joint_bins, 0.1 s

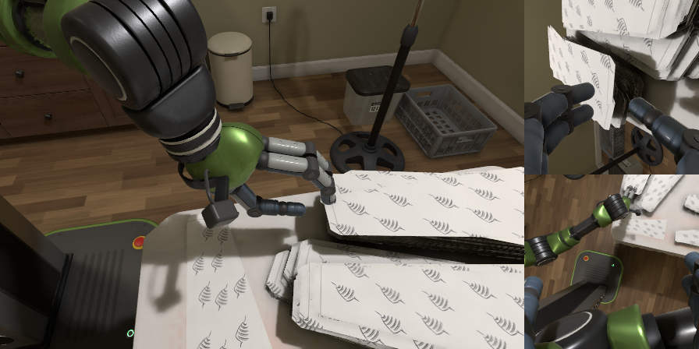R joints 59 83 144 -26 90 -5, 217 -246 1389, 33 19 -92, 31 -95 -9, 126, tips 0 -75 146, 12 74 147, -12 74 147. L joints -50 20 79 -9 -87 38, 551 -198 829, 80 -16 -57, -56 11 -82, 32, tips 0 25 146, 12 -24 147, -12 -24 147. Torso joints 594. Camera 463 -401 1115, 11 66 -75, 99 -17 -1

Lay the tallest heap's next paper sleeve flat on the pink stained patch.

128 128 128 128 128 128 255 128 128 128 128 128 128 128 128 128 127 132 120 127 133 130 45 128 126 128 128 130 128 128 130 128 128
